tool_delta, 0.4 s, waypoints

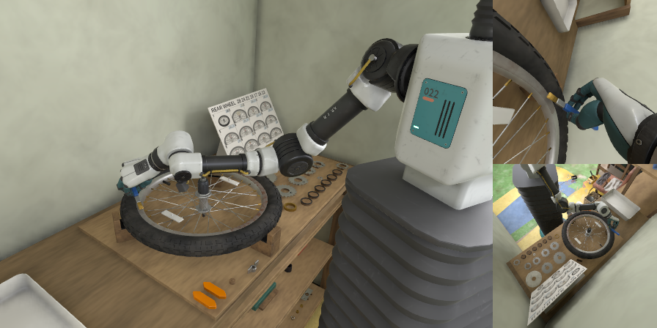R -311 546 886, -33 78 53, -85 0 -53, 9, tips 16 33 124, 24 56 126, 6 57 125, -10 43 56, -22 42 51. Base. Camera 1477, 2 45 89, 100 -4 0

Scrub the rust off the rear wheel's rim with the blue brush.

R547508463477500473491t503522492i497488495m500492496r500500500l501499501 B500500500
